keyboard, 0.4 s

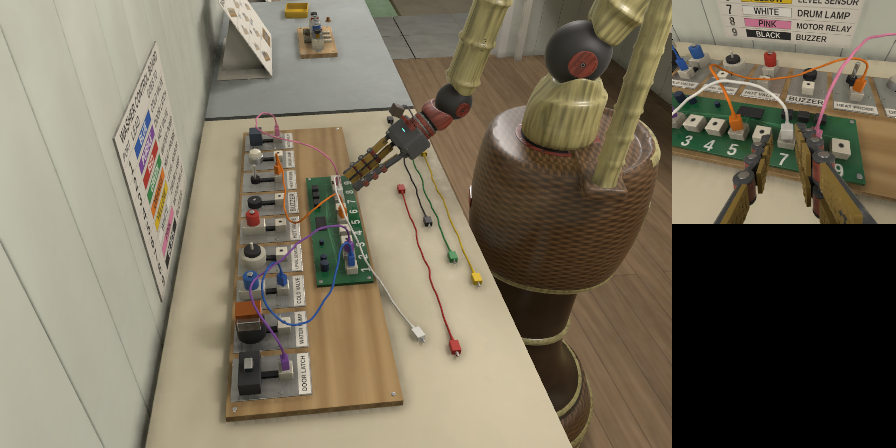R 41 722 1091, -78 58 -24, -32 -4 95, 27. Base. Camera 807, -1 62 79, 100 1 0

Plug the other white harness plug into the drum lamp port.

> d31 r33 s32 i15 q25 j9
